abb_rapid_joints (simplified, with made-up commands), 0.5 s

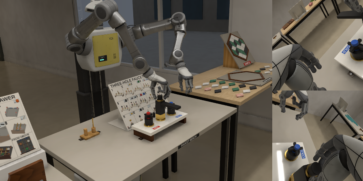R joints 124 23 -146 104 143 11 1, 663 -37 204, 0 0 -100, 67 74 0, 39, tips 14 22 134, 25 77 136, 6 77 135, -11 45 67. L joints 95 64 -127 117 25 -34 101, 640 215 172, 0 -1 -100, -97 26 0, 46, tips 14 -20 134, 26 -82 136, 7 -82 135, -11 -44 71. Torso joints 806. Base. Camera 1692 -1121 717, -72 63 -30, 67 74 -6
T_ROB_R: MoveAbsJ [123.7,23.2,-145.7,103.8,142.9,11.2,1.1], v10, fine, tool0;
T_ROB_R: g_MoveTo 38.5;
T_ROB_R: Set_thumb [14.0,22.4,133.8];
T_ROB_R: Set_index [25.4,77.5,135.5];
T_ROB_R: Set_middle [5.9,76.8,135.4];
T_ROB_R: Set_ring [-10.6,44.5,67.0];
T_ROB_L: MoveAbsJ [95.5,63.8,-126.5,116.7,25.4,-33.6,101.4], v10, fine, tool0;
T_ROB_L: g_MoveTo 46.1;
T_ROB_L: Set_thumb [13.5,-19.6,133.9];
T_ROB_L: Set_index [25.7,-81.9,135.6];
T_ROB_L: Set_middle [6.5,-81.9,135.5];
T_ROB_L: Set_ring [-10.7,-43.6,71.1];
Set_torso [806.5];
Set_base [0.0,0.0,0.0];

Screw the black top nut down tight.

T_ROB_R: MoveAbsJ [106.6,41.0,-119.7,99.3,122.8,-13.4,-15.5], v300, fine, tool0;
T_ROB_R: g_MoveTo 37.0;
T_ROB_R: Set_thumb [14.3,23.4,133.8];
T_ROB_R: Set_index [25.4,77.1,135.5];
T_ROB_R: Set_middle [5.9,76.6,135.4];
T_ROB_R: Set_ring [-10.6,43.5,70.6];
T_ROB_L: MoveAbsJ [95.7,63.7,-126.6,116.7,25.6,-33.6,101.3], v10, fine, tool0;
T_ROB_L: g_MoveTo 46.6;
T_ROB_L: Set_thumb [13.9,-19.1,133.9];
T_ROB_L: Set_index [25.7,-81.6,135.5];
T_ROB_L: Set_middle [6.5,-81.8,135.5];
T_ROB_L: Set_ring [-10.8,-43.6,71.2];
Set_base [-0.1,0.0,0.0];
